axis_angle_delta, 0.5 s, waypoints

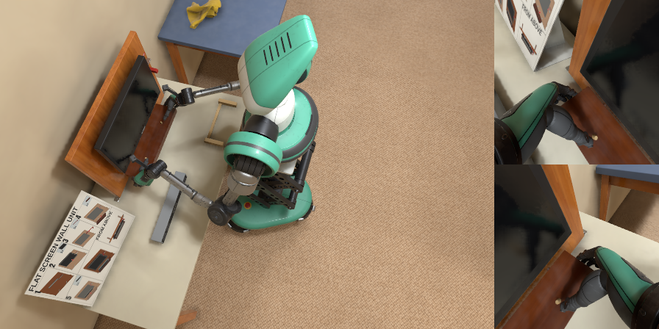R 569 -64 817, 46 56 -69, 40 -82 -41, 94, tips 15 -8 124, 21 102 125, 4 101 125, -12 102 121, -28 101 104. L 557 262 820, 49 -53 -69, -33 -85 41, 93, tips 15 8 124, 21 -101 126, 4 -100 125, -12 -102 122, -27 -99 105. Base. Camera -112 618 2302, 13 -34 -93, -95 -31 -2

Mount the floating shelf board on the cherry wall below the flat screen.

right position: 1.6 0.1 0.3; rotation: 0.73 -0.10 0.68 3.0; gripper: 7.2; thumb: 0.0 0.0 0.0; index: 0.0 -2.8 0.3; middle: 0.0 -1.6 0.1; ring: 0.0 0.0 0.0; little: 0.0 0.0 0.0
left position: 1.6 0.1 0.1; rotation: -0.70 -0.20 -0.69 2.8; gripper: 7.2; thumb: 0.0 0.0 0.0; index: 0.0 2.8 0.2; middle: 0.1 1.3 0.0; ring: 0.0 0.0 0.0; little: 0.0 -0.2 -0.1
base: 0.0 0.0 0.0
